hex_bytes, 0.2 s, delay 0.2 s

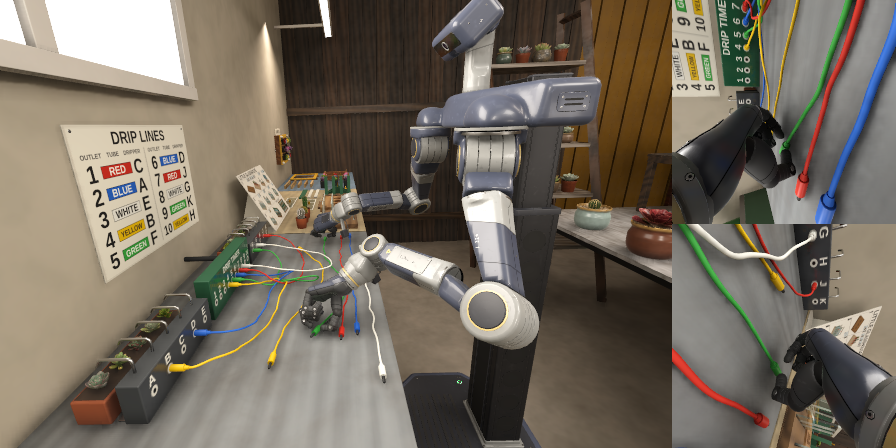R -65 441 1243, 1 75 66, -100 0 2, 10, tips 18 29 107, 18 65 108, 6 44 74, -10 40 66, -21 39 60. L -67 455 625, -28 75 -59, 90 0 -43, 9, tips 17 -30 106, 17 -65 108, 6 -43 74, -10 -40 66, -21 -39 59. Base. Camera 458, -1 30 95, 100 4 0

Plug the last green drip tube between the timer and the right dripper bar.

82F7FE83C800800800E61800800800800800800800800800800800800800800800822817826800800800E7E800800800800800800800800800800800800800800800800800800
